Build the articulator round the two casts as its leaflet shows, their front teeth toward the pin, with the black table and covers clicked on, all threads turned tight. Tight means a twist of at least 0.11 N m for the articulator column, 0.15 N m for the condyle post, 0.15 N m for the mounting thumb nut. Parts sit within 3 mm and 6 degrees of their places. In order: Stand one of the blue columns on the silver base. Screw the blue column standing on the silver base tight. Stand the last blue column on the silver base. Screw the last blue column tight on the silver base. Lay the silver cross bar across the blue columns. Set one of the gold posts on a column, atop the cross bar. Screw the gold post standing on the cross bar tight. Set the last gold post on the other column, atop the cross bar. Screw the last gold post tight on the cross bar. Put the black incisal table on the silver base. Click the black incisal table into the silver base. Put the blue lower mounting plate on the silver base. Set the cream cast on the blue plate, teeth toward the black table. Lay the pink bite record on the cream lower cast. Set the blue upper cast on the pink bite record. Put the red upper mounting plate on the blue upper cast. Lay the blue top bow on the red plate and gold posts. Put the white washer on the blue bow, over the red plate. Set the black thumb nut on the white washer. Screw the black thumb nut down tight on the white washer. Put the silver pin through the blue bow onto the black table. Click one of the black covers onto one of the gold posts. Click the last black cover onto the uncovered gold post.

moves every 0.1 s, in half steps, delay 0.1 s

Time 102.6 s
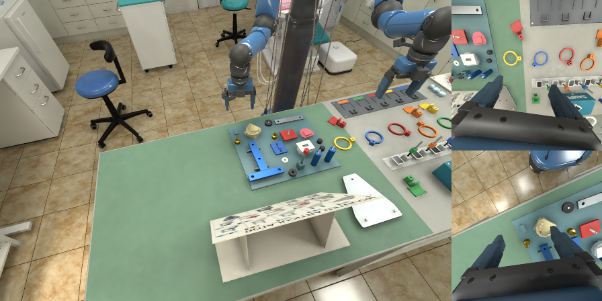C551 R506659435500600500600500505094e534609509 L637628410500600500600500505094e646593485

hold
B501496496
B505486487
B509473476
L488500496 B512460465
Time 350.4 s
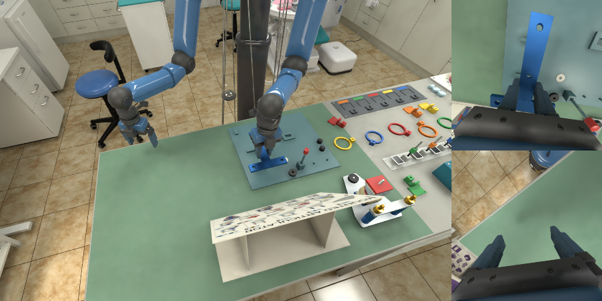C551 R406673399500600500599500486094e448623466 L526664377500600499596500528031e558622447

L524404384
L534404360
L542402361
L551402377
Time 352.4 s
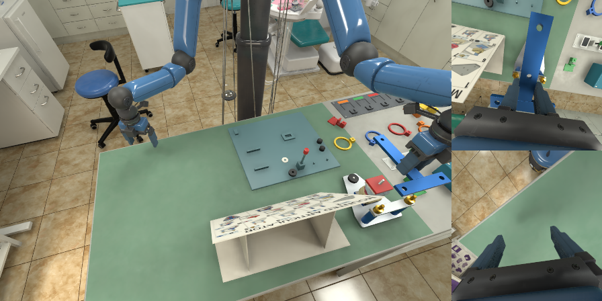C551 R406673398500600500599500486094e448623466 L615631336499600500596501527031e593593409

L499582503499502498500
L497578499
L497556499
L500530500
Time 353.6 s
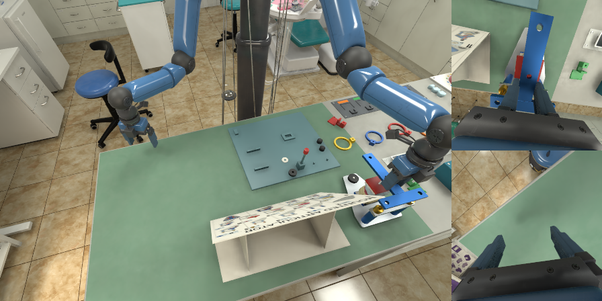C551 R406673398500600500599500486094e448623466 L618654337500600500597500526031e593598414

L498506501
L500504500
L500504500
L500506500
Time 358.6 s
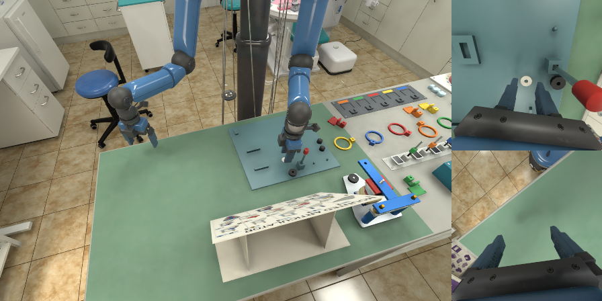C551 R406673398500600500599500486094e448623466 L551683386500600500509500400037e569628464

L500518500
L500536500
L499530503
L499514503
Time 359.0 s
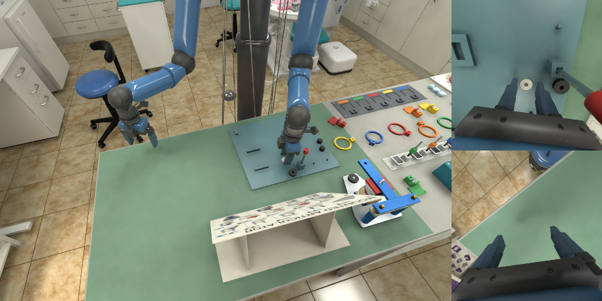C551 R406673398500600500599500486094e448623466 L551688387500600500509500400037e569628465

L500504500
hold
hold
L500500500500500500477
hold
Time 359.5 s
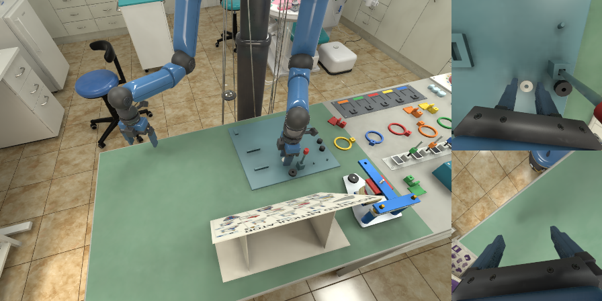C551 R406673398500600500599500486094e448623466 L551689386500600500509500400037e569628465

hold
hold
hold
hold
hold
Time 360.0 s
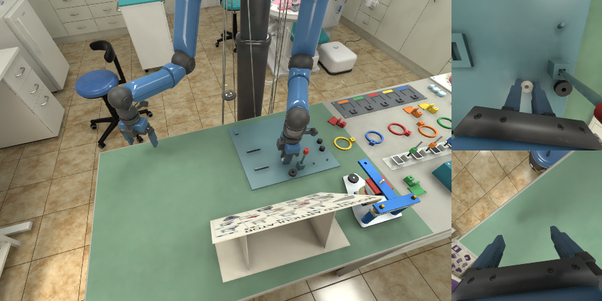C551 R406673398500600500599500486094e448623466 L551689386500600500509500400024e569628465

L501494502
L501488502
L500474500
L500464500
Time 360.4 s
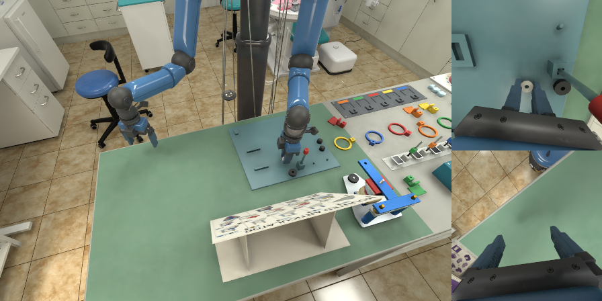C551 R406673398500600500599500486094e448623466 L551686387500600500509500400024e569628465

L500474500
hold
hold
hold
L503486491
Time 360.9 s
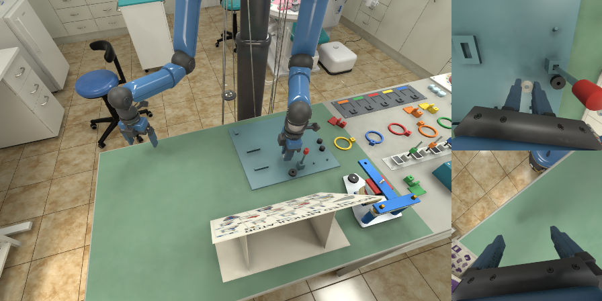C551 R406673398500600500599500486094e448623466 L551683387500600500509500400024e569628465

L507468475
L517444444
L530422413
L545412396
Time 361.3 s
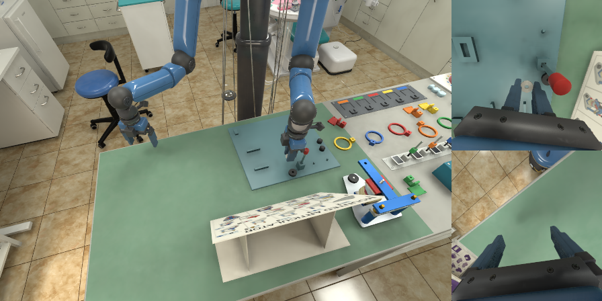C551 R406673399500600500599500486094e448623466 L553676380500600499509500400025e568627458

L556414395
L568426404
L577442418
L585466433
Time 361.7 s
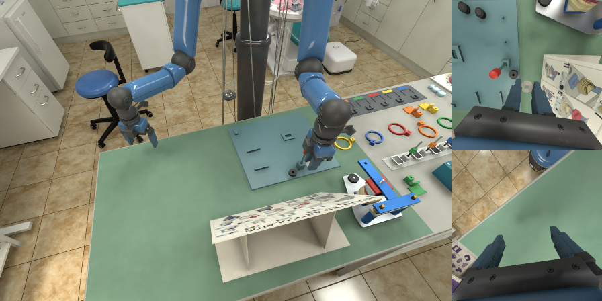C551 R406673398500600500599500486094e448623466 L568656355499600500509500400024e571616431

L592486443
L601498456
L609500468
L618500481
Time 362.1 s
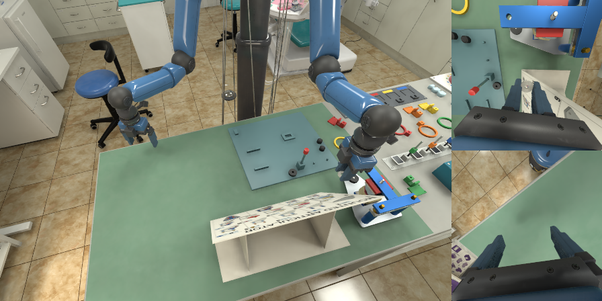C551 R406673398500600500599500486094e448623466 L589653344499600500509500400024e581608421

L619500493
L596500502
L568500506
L537504504
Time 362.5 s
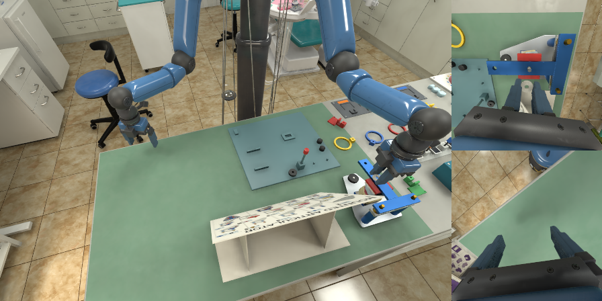C551 R406673398500600500599500486094e448623466 L613653343499600500509500400024e591604419

L511510502
hold
hold
L500500500
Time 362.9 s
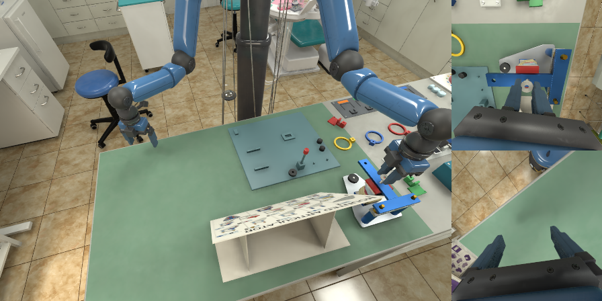C551 R406673398500600500599500486094e448623466 L616655343500600500509500400024e591604419

hold
hold
L502504499
L502510499
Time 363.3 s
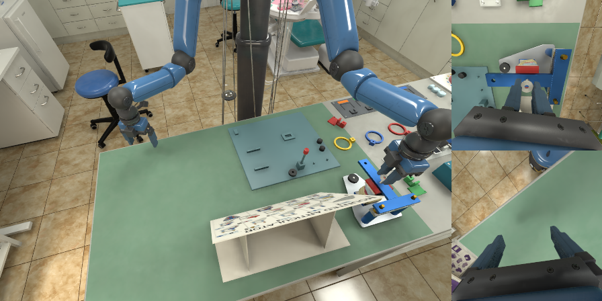C551 R406673398500600500599500486094e448623466 L616655343500600500509500400024e591604419

L502510499
hold
L501502502
L499504503
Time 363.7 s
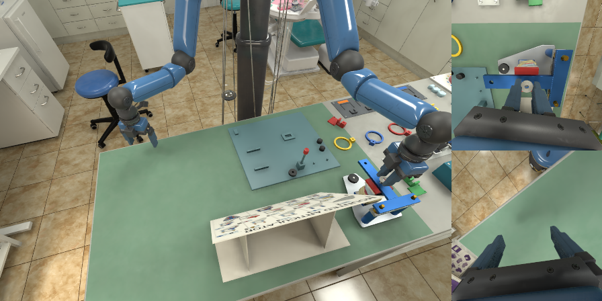C551 R406673398500600500599500486094e448623466 L616657343500600500509500400024e591604419

L500506500
L500506500
hold
hold
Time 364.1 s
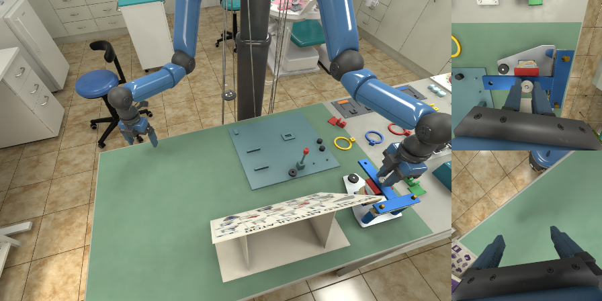C551 R406673398500600500599500486094e448623466 L616658343500600500509500400024e591604419

hold
L500508500
L500514500
L500512500
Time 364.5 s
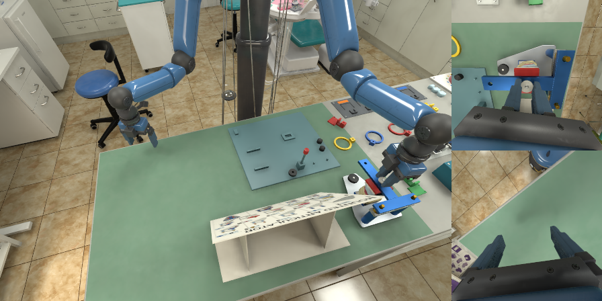C551 R406673398500600500599500486094e448623466 L616659343500600500509500400024e591604419

L500508500
hold
hold
L500500500500500500510
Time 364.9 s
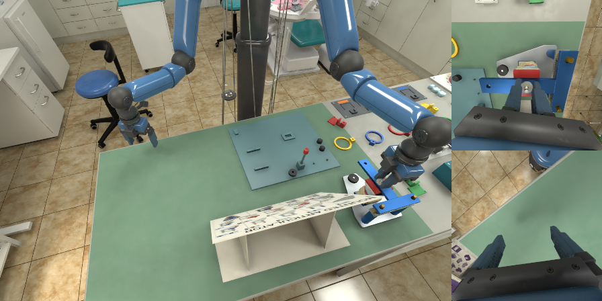C551 R406673398500600500599500486094e448623466 L616661343500600500509500400023e591604419

hold
hold
hold
L498498501
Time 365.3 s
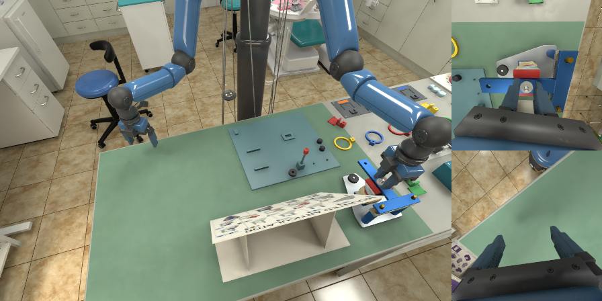C551 R406673398500600500599500486094e448623466 L616661343500600500509500400033e591604419

L498486501
L495472503500498500511
L478464510499488498500
L456468521500478500500
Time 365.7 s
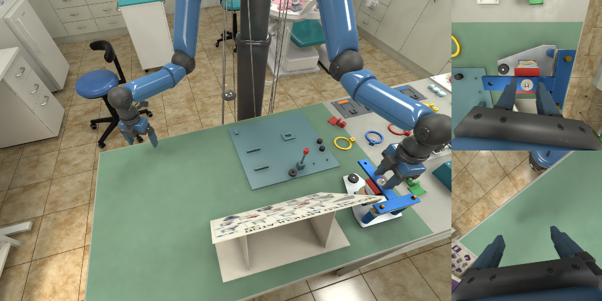C551 R406673398500600500599500486094e448623466 L616657343500600500510500400044e591604419

L426480534500464500500
L404494545500452500500
L392500551500446500500
L388506553501444502500
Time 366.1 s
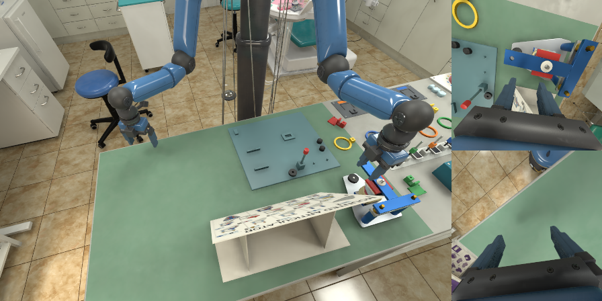C551 R406673398500600500599500486094e448623466 L597653351501600499540499409044e580614430

L387522552501444502500
L389542550501444502500
L392562551501444502500
L397574547501448502500
